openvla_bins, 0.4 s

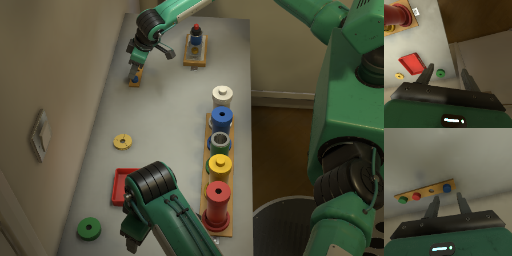R -194 -194 1513, -35 55 76, -20 75 -64, 44. L -105 222 959, -16 58 80, -48 67 -57, 71. Camera 1085, 1 -65 -76

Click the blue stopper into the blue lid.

129 142 144 128 128 128 102 128 128 128 128 128 128 163
